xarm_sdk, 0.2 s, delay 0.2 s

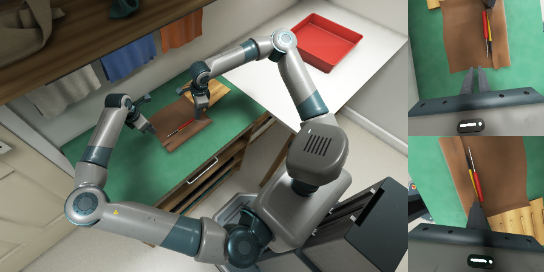R 571 -36 48, 2 7 -100, 90 -43 -2, 0. L 645 165 58, 1 -32 -95, -100 -1 0, 12. Base. Camera 84 365 903, 39 -35 -85, -67 -74 0
right.set_servo_cartesian([571.1, -36.5, 48.0, -179.0, -4.1, 64.6])
right.set_gripper_position(0)
left.set_servo_cartesian([645.1, 165.0, 58.2, -179.8, -18.7, -89.7])
left.set_gripper_position(77)
base.move(0.0, 0.0, 0.0)

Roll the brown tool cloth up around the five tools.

right.set_servo_cartesian([561.4, -15.4, 50.4, -179.5, -8.4, 81.9])
right.set_gripper_position(57)
left.set_servo_cartesian([587.8, 119.0, 53.3, -180.0, -12.6, -90.1])
left.set_gripper_position(50)
base.move(0.2, 0.1, 0.0)
